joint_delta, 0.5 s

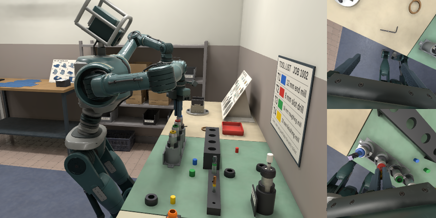R joints 103 37 -94 116 -79 89 41, 381 -110 167, 0 0 -100, 62 -79 0, 7. L joints -27 127 42 126 122 -79 54, 341 239 231, 0 0 -100, 0 -100 0, 110. Torso joints 393. Base. Camera 286 -1251 512, 2 96 -27, 100 -3 0

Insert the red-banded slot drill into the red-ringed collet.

R488501492504485490502493 B500500500
